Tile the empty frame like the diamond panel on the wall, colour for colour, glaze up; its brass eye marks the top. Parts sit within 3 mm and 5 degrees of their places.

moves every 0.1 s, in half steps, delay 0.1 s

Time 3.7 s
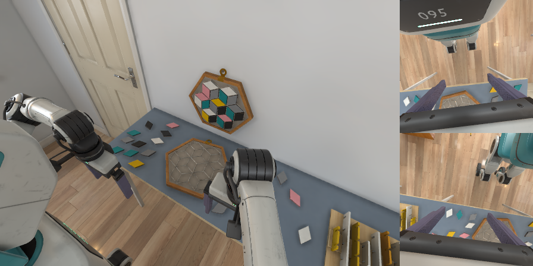C546 R520634293500600500413500550128e512578219 L428641325500600500413500550128e365593362

hold
B504500501
B514500502
B527500503
B539500505
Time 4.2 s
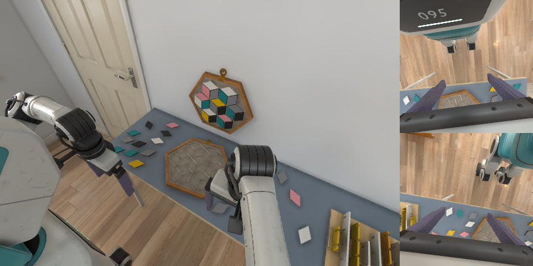C546 R521634297500600500413500549128e514578222 L429641328500600500413500549128e366592364

B549500507
B556501508
B560501508
B560500508
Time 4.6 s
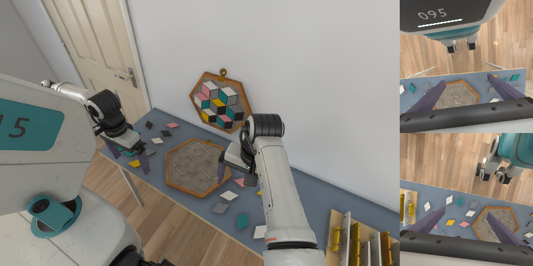C546 R531634319500600500412500548128e524578242 L439641349500600500412500547128e374592382

B558500508
B553500507
B545500506
B534500505
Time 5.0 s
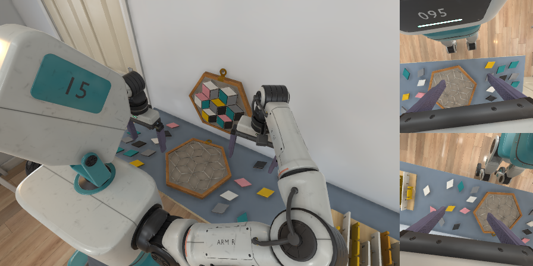C546 R543634345500600500411500545128e537578268 L449641372500600500411500545128e384593404

B522501503
hold
hold
hold
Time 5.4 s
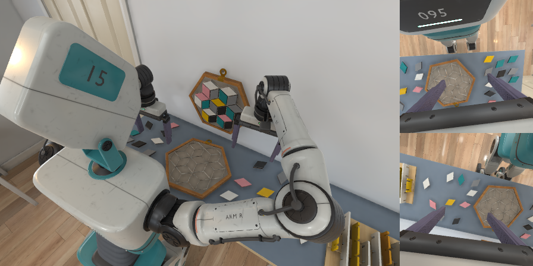C546 R546634353500600500411500545128e542578279 L452642379500600500411500545128e387593413

hold
hold
hold
hold
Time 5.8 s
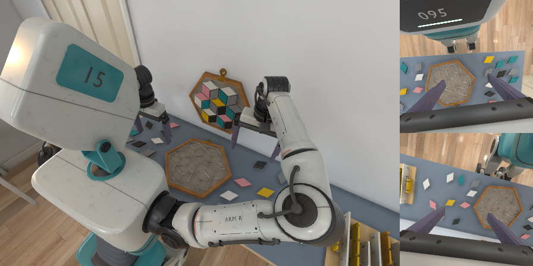C546 R545634352500600500411500545128e542578278 L452641379500600500411500545128e387593412

hold
R503500499
R508498496500504500500
R516498487503508499500
R525498481504510498500
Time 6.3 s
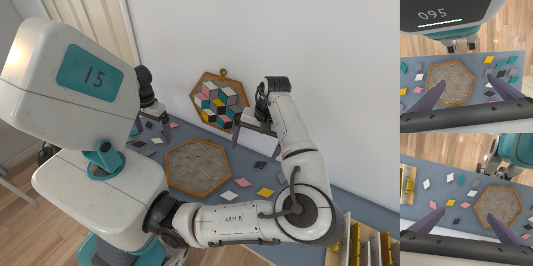C546 R546634352500600500411500546128e542578278 L452641379500600500411500545128e387593413

R534496475504512498500e501510471
R541498470504516501500e498512464
R545500463507518500500e501518460
R550504457507520500500e504526456
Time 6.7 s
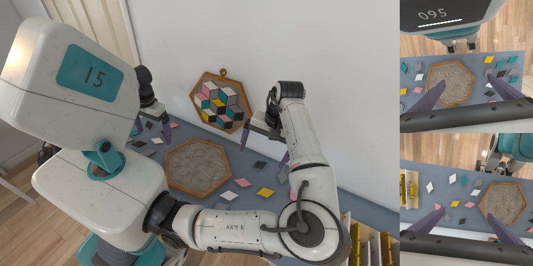C546 R553633347500600504416498554128e543581271 L452641379500600500411500545128e387593413

R552508453506522502500e505532455
R551516450505524503500e506538456
R550522449505524503500e508544457
R546530451505522506500e510550458
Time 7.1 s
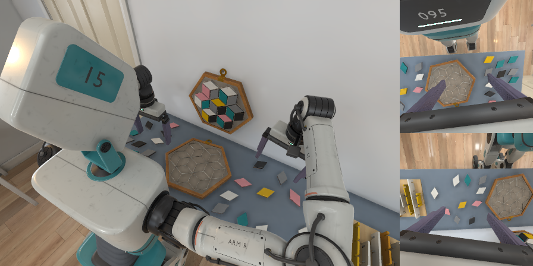C546 R565635336500600509427493567128e544589261 L452641379500600500411500545128e387593413

R541540455504520508500e511554464
R536548462504520508500
R531552470503518509500e513562477
R524556480502514511500e516564487
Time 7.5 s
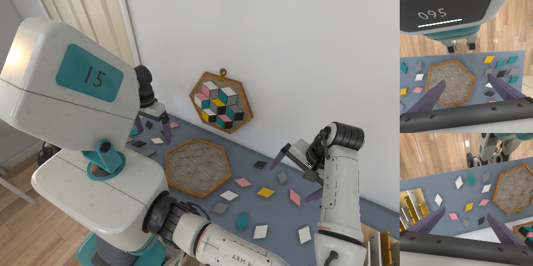C546 R574644327496599515439486578128e547602252 L452641379500600500411500545128e387593413

R516560491500510510500e519568496
R510562502499506509500e521564508
R505560513497504508500e524560519
R501554523495500507500e525556527
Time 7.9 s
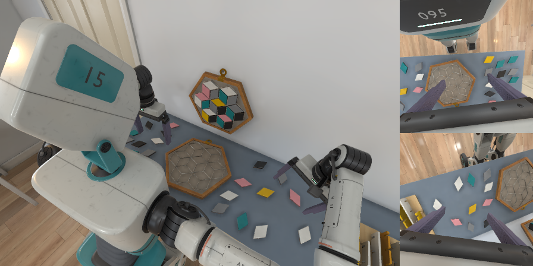C546 R578657324488598517447480582128e551616251 L452641379500600500411500545128e387593413

R497548532497498505500e526546533
R495540538496496502500
R495532543494494498500
R495526543492494497500e520524548 Le500500500
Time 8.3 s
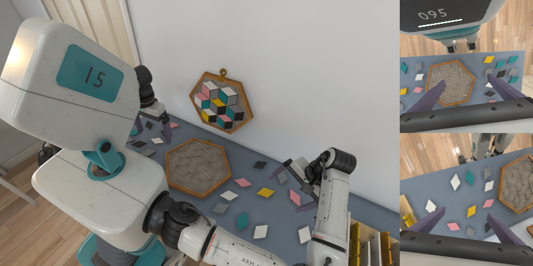C546 R578668331484598514447480582128e556627259 L452641379500600500411500545128e387593413

R495518543493492495500e519514547
R495510545494492491500e517506546
R496508541492492490500e514500544 Le497498501
R498502535494494491500e513498541
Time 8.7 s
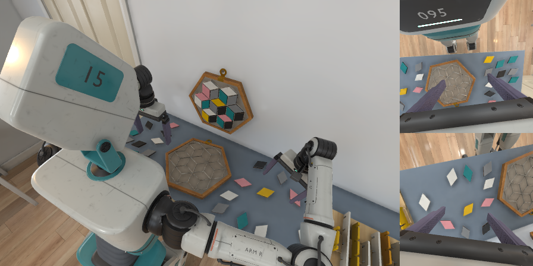C546 R576672341488599508442487580128e560631269 L452641379500600500411500545128e387592413

R501496530495494489500e509496536
R501494527495494489500e506490531 Le498498499
R501492523496496492500e502488526
R502492518497498493500e502492521
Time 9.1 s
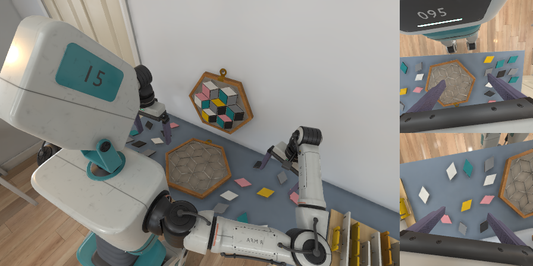C546 R576672348495600502437495578128e562629278 L452641379500600500411500545128e387592412

R503494514497498493500e501494516
R502496508e500492510
R501498503499500497500e501496503
hold
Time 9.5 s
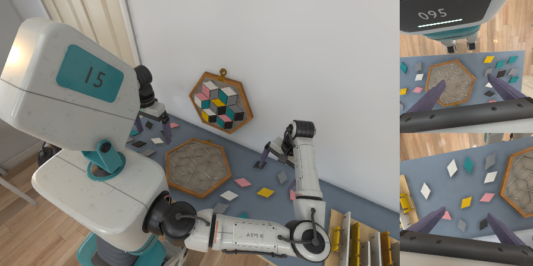C546 R577670351499600500436500577128e563628282 L452641379500600500411500545128e387592412

hold
hold
R500520500499498502460 L494514508500504500460
R500546500499498502460 L485530519500508500460
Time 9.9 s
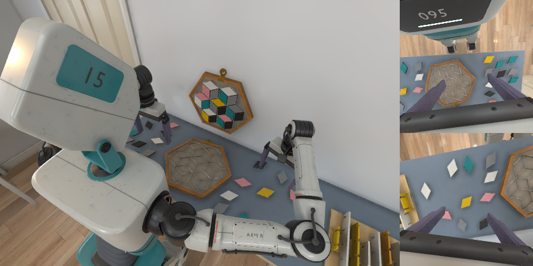C546 R577670351500600500436500577128e563628281 L452641379500600500411500545128e387592412

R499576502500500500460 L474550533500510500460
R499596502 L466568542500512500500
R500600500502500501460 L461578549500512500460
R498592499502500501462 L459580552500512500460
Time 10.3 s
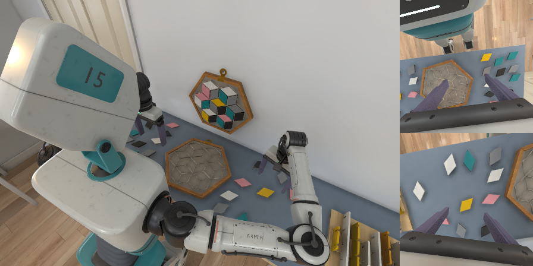C546 R577686351500600499436500576096e562631279 L447652385500600500414500552100e380600417

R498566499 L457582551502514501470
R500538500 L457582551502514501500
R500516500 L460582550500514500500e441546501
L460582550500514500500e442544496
